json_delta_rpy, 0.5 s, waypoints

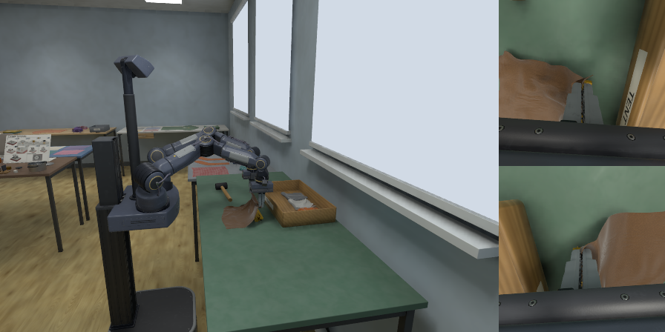R 599 -168 107, -2 0 -100, -100 -1 2, 2. L 597 71 107, -3 0 -100, 100 1 -3, 2. Base. Camera 260 -1587 688, 19 95 -25, 98 -19 0

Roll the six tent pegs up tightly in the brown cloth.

{"right": {"position": {"x": 1.3, "y": -2.7, "z": 0.4}, "rotation": {"roll": 0.0, "pitch": -0.1, "yaw": 0.0}, "grip": 0.00}, "left": {"position": {"x": 1.3, "y": 7.4, "z": -0.4}, "rotation": {"roll": 0.0, "pitch": -0.2, "yaw": 0.0}, "grip": 0.00}, "base": {"forward": 0.4, "left": -0.1, "turn_left": 0.0}}
